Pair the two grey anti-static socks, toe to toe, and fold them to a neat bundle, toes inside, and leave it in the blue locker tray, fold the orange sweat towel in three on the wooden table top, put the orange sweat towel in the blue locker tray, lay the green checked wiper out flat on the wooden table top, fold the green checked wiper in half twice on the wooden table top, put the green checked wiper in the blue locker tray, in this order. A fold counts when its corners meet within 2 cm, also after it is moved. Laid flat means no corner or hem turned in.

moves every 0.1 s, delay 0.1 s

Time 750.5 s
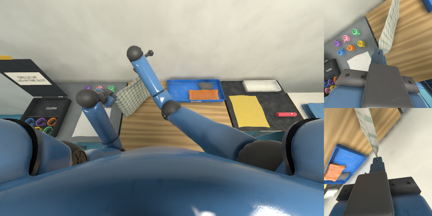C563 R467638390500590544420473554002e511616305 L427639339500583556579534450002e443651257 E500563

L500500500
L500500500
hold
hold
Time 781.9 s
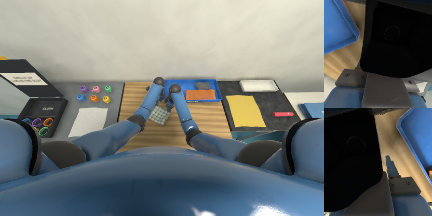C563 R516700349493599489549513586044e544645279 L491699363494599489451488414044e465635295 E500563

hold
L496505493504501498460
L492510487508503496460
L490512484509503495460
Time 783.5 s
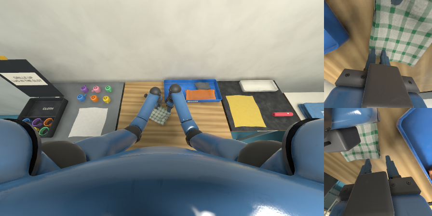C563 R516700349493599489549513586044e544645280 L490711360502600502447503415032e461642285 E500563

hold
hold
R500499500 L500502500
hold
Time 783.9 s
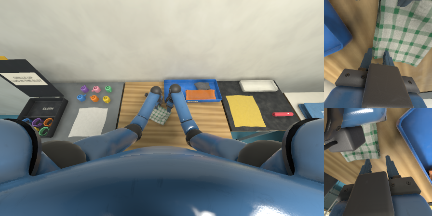C563 R516700349493599489549513586044e544645280 L490710361501600502447502415034e461642285 E500563

hold
hold
R500507496499502500496 L500496499500500500507
R499514491499504501500 L501491498
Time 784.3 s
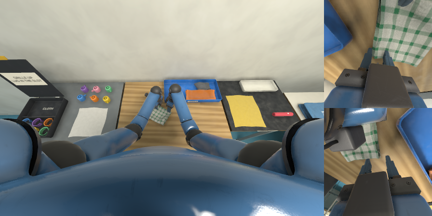C563 R516701348493599488550514586044e544645279 L490710360501600502447502415034e461642285 E500563

R499516491499503501500 L505491497496500502500
R499513494 L509493495492500505500
R499513496500501500500 L509499496492500506500
R499513498 L507505497494500504500
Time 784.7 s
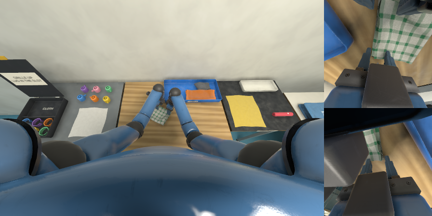C563 R516707345492599488553515584040e545646277 L493708359495600493447492416041e465638290 E500563

R499512499 L504509498496500502500
R499511500 L501511499
R500507500 L499507499
L499503500
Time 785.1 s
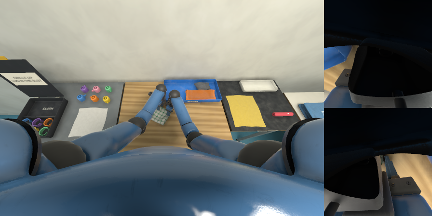C563 R516711345492599488553514584040e545646277 L494711358494599490447488416041e467636293 E500563

hold
R500505500499500501460 L499503500499500500460
hold
hold
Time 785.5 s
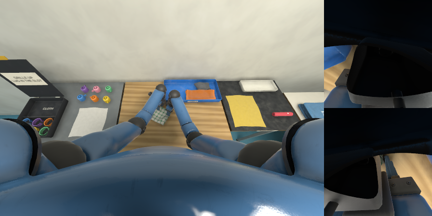C563 R516711346492599488553514584040e545646277 L494711359494599490447488416041e467636293 E500563

hold
hold
L499502499
hold
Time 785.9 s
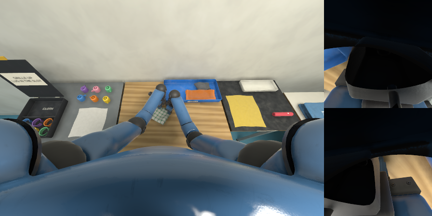C563 R515711346492599488553514584003e544646277 L494711359494599489447488416004e466636293 E500563

hold
hold
hold
R500496498501500498500 L498497499502499499500
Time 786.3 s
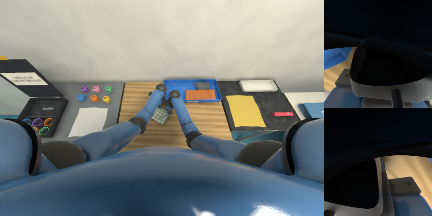C563 R515711346491599488553515584003e545646277 L494711359494599489447488416004e467636293 E500563

R499489497504500496500 L497489498505499498500
R498485496505500496500 L497484497505500497500
R498483496506500496500 L498482496505500497500
R499484497506500496500 L498483496505500497500
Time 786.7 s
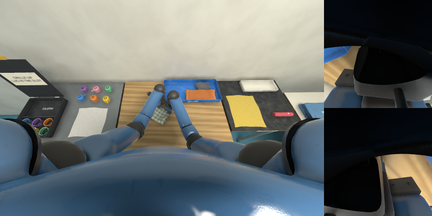C563 R515705344497600496553505584003e545648272 L494704357498600497447496415004e464641286 E500563

R499486498504500497500 L499486498504500497500
R500492499502500498500 L500492499
R500498500 L500497500501500500500
hold
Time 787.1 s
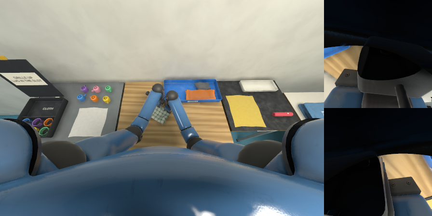C563 R515701343500600500554500584003e545648270 L493700356501600501447501415004e462643282 E500563

hold
hold
hold
hold
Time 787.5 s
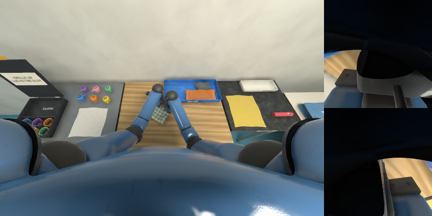C563 R515701344500600500554500584003e545648270 L493700357500600501447501415004e462643282 E500563

R498485496503500500500 L497486496501500500500
R495470493506500500500 L495470492503500500500
R494458492508500500500 L493457491504500500500
R494451496510498499500 L492451493505498500500
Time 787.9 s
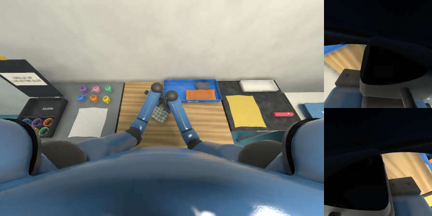C563 R513690341500600508554494584003e546649266 L491689354501600505447505415004e460644278 E500563

R497451511510491497500 L493451504506491498500
R501456528509485495500 L496457516507484496500
R504464541508482494500 L498464528507481496500
R505472548507481494500 L499471535507481496500
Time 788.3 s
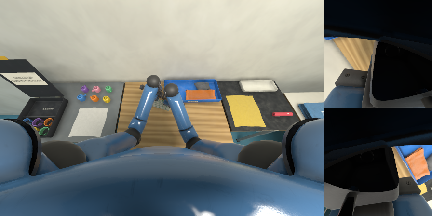C563 R513670352502598522535479591003e542647274 L489670360503599516465516408004e461643283 E500563

R504480552506485496500 L499480540507485496500
R502486554506489497500 L498486544507489498500
R500493555505491498500 L498493546506491499500
R499498555504492499500 L498498548506491499500
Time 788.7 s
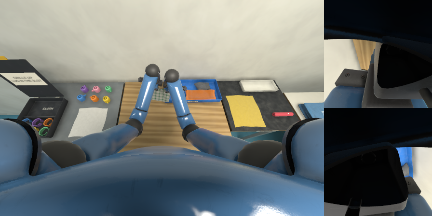C563 R514664375502595530516470594003e538640289 L488663379503597525484525405004e463636294 E500563

R499501556504492499500 L498500549506492499500
R499501555504493499500 L498500549506493499500
R499501555504493499500 L498500548506493499500
R499500552504493499500 L498500546506493499500
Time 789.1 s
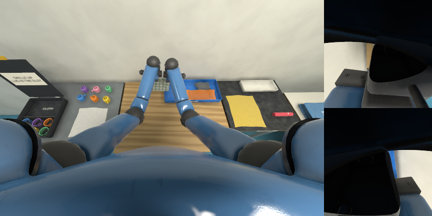C563 R513664400500594534504466594003e536628305 L487663400501594533496533406004e465626306 E500563

R499500543503494499500 L498499538505494499500
R499500531502496499500 L499499527504496499500
R499500516502498500500 L499500514
L499500503501499500500
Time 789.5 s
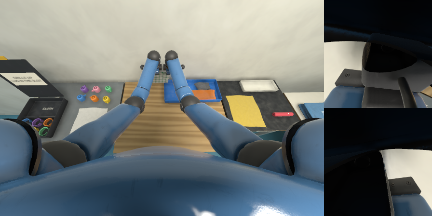C563 R512664414499593537498463593003e535617315 L487663413500593538502538407004e466618314 E500563

L500499499
hold
hold
hold
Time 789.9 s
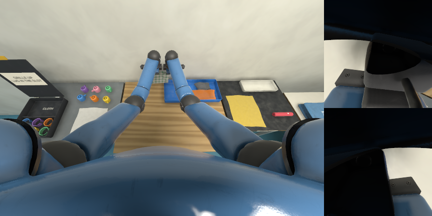C563 R512664414499593538498462593003e535618316 L487663413499592538503538408004e466618314 E500563

hold
L500501500
hold
hold
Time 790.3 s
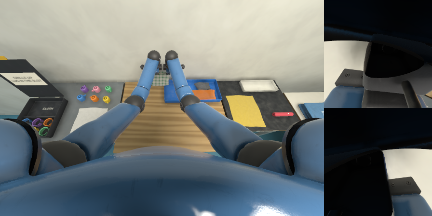C563 R512665414499593537498463593003e535618315 L487664413499593538502538408004e466618314 E500563

hold
hold
hold
B500494500
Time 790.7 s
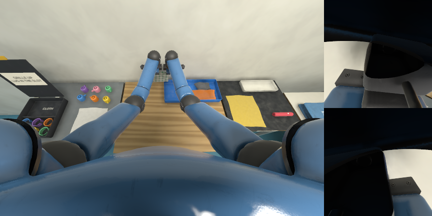C563 R512665414499593537498463593003e535618315 L487664413500592538502538408004e466618314 E500563

B500482500
B500468500
B500457499
B500452499
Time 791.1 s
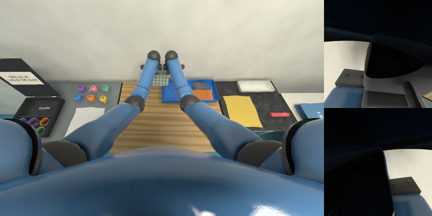C563 R513664414499593537498463593003e537618316 L488664413500592538503538408004e468618314 E500563

B500453499
B500460499
B500473500
B500489501
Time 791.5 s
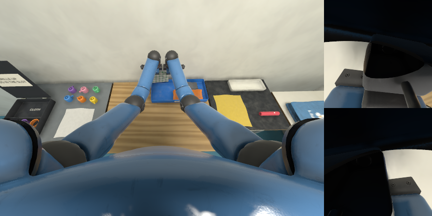C563 R511665414498593537498463593003e531618315 L486664413499592538502538408004e461618314 E500563

hold
hold
R498500500500500499500
hold
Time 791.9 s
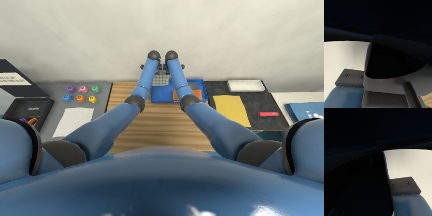C563 R513665414499593537498463593003e537618316 L488664413500592538503538408004e467618314 E500563

hold
hold
hold
hold
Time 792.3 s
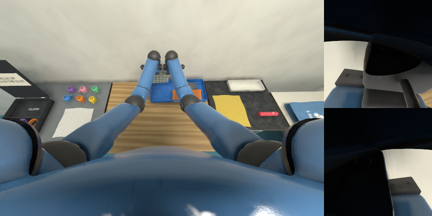C563 R512665414499593537498463593003e534618316 L487664413499592538502538408004e465618314 E500563

hold
hold
hold
hold
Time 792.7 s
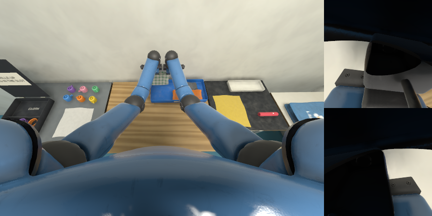C563 R513665414499593537498463593003e535618316 L487664413500592538503538408004e466618314 E500563

hold
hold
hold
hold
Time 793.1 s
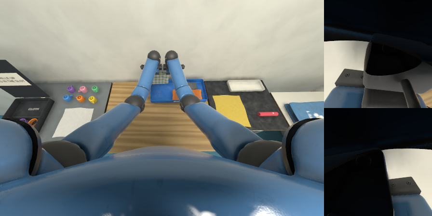C563 R512665414499593537498463593003e535618316 L487664413499592538502538408004e466618314 E500563

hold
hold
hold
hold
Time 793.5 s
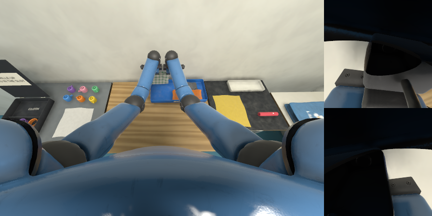C563 R512665414499593537498463593003e535618316 L487664413500592538502538408004e466618314 E500563

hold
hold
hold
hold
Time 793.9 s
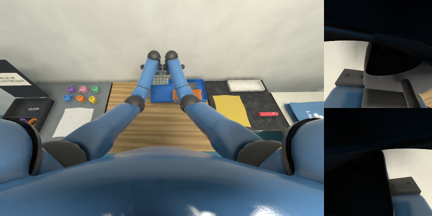C563 R513665414499593537498463593003e535618316 L487664413500592538502538408004e466618314 E500563

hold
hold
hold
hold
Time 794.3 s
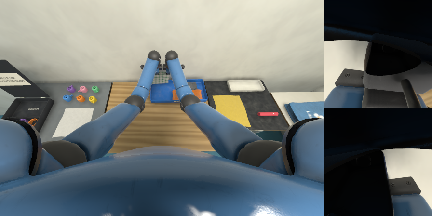C563 R513665414499593537498463593003e535618316 L487664413500592538502538408004e466618314 E500563

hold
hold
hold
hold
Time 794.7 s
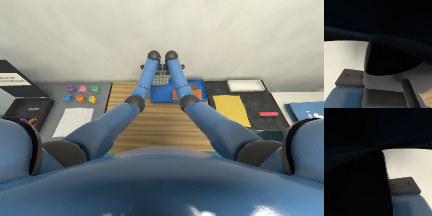C563 R513665414499593537498463593003e535618316 L487664413500592538502538408004e466618314 E500563

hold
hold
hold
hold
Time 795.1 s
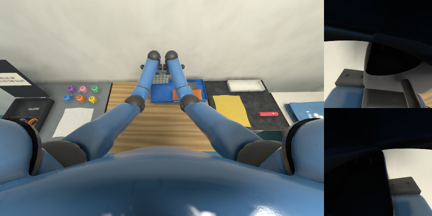C563 R513665414499593537498463593003e535618316 L487664413500592538502538408004e466618314 E500563

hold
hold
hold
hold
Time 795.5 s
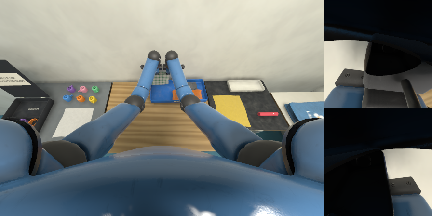C563 R513665414499593537498463593003e535618316 L487664413500592538502538408004e466618314 E500563

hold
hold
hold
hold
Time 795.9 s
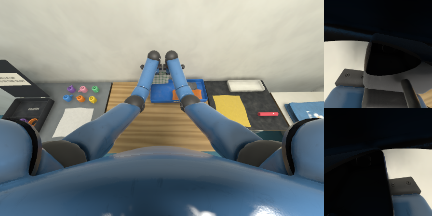C563 R513665414499593537498463593003e535618316 L487664413500592538502538408004e466618314 E500563

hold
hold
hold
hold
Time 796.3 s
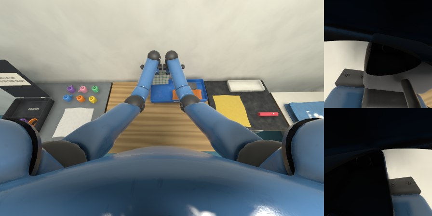C563 R513665414499593537498463593003e535618316 L487664413500592538502538408004e466618314 E500563

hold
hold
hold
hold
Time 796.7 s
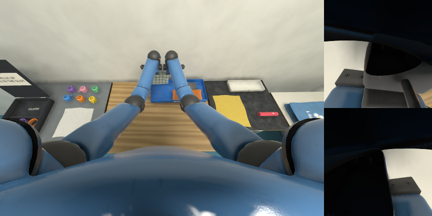C563 R513665414499593537498463593003e535618316 L487664413500592538502538408004e466618314 E500563

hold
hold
R503510506501500500500 L503510506501500500500
R506521512502500500500 L506521512502500500500
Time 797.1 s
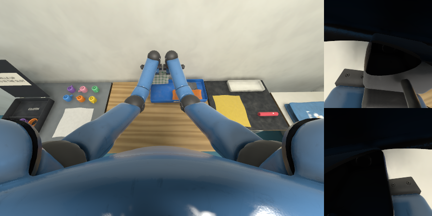C563 R513665415499593538498462593003e535618316 L487664414500592538502538408004e466618314 E500563

R508527512503500500500 L508527511503500500500
R507529506 L508529506
R504528490 L505528491
R501524475501500500500 L501524476501499500500
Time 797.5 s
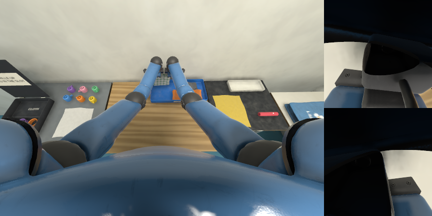C563 R515677418499592540498460592003e536615317 L490676417499591540502540409004e467614316 E500563

R499523468 L500524468
R499523469 L500524469500500500500
R500526471499499500500 L500526471
R501527474498500500500 L500527474499500500500
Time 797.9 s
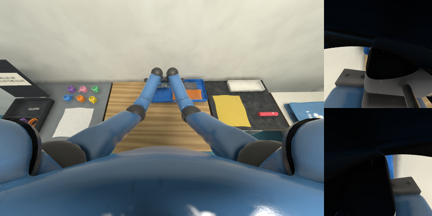C563 R516690404499592540498460592003e538631304 L490689403499591541503541409004e466629304 E500563

R501526476 L500526476
R500523478 L501523478
R500522479 L500522479
R500521479 L500521479
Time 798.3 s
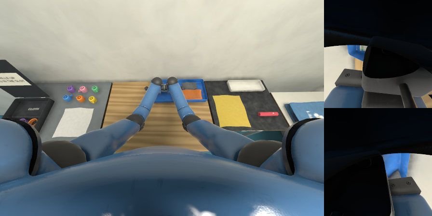C563 R516701393499592539498461592003e540637294 L491700392499592540502540408004e464636294 E500563

R500520480 L500520480
R500517484500500500523 L500518484500500500522
R500510491 L500511491
hold
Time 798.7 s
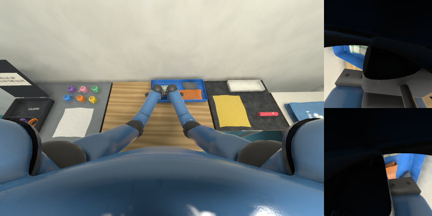C563 R516708387499592539498461592003e541641289 L491707386499592540502540408004e463639289 E500563

hold
R500500500
hold
hold
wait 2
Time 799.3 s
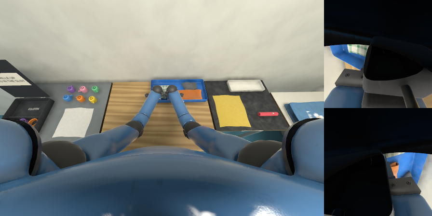C563 R516708386499592539498461592026e541641289 L491707386499592540503540408026e463639289 E500563

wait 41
R500498499 L500498499499500500500
R500489495497500500500 L500489495496500500500
R500479491492499500518 L499479491493500500518
R502473491488499500500 L494473490489500499500
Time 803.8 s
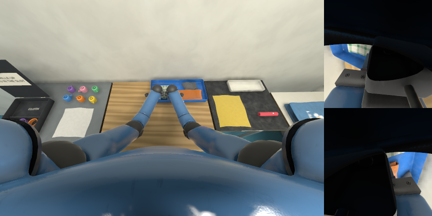C563 R516705385499593536498464593026e541641289 L491704384499593536503536407026e463639289 E500563

R504472493486500500500 L489472493485500499500
R505474496485500499500 L486473496484500500500
R505477499486500499500 L486478498486500500500
R503486500491500500500 L492487499491500500500
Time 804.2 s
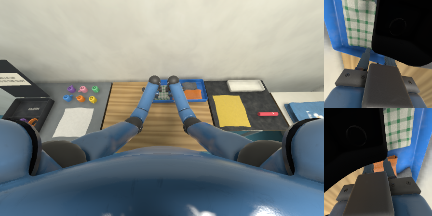C563 R517694383499598519497481598038e540637295 L487693382500598519503519402044e462636295 E500563

R501495499
L500499499
hold
hold
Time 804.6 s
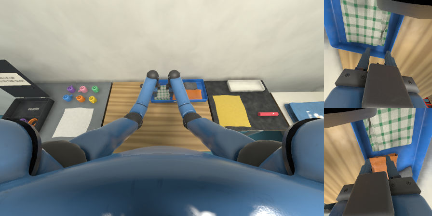C563 R518691382499599511497489599044e540634299 L484690381500599511503511401044e462634298 E500563

hold
hold
R496510507499500500483 L501510507499500500483
R492519514498500500500 L502521513
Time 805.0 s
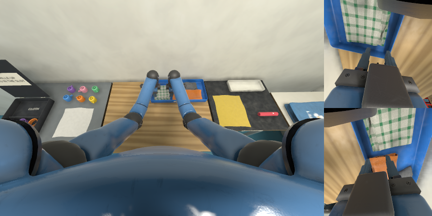C563 R518691383499599511497489599044e539633301 L485691382500599511503511401044e462633300 E500563

R490522518497500500500 L503524516499500500500
R490522518 L503524516498500500500
R492521512499500500500 L502522512
R496521504 L501521505
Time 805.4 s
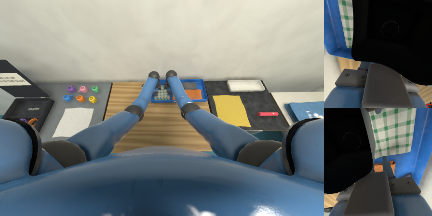C563 R514701390499600507497493600027e535621312 L486701388500600508503508400027e465623309 E500563

R498517497 L500517497
R499510491500500500500 L500511491
R500508488 L500508489
R500508490 L500508490
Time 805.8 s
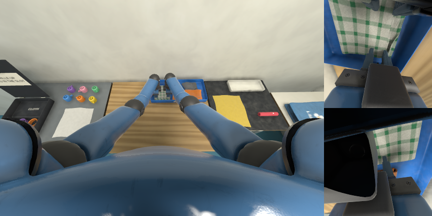C563 R513708389499600506497494600027e534619314 L486708388500600508503508400027e465622310 E500563

R500507494 L500506494
R500503498
L500503498
hold
